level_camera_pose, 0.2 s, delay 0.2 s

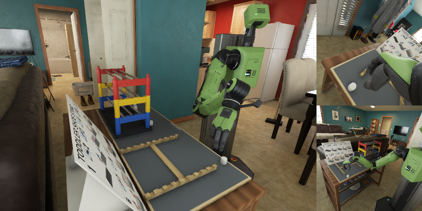R 246 344 535, -5 100 3, -63 -1 -77, 26, tips 15 26 124, 24 68 126, 6 67 125, -10 40 66. Base. Camera 441, 1 34 94, 100 -3 0
R562586384495600503437499423026t500500500i500500500m500500500r500500500 B500500500

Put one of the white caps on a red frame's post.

R568595386500600501439500421026t500499500
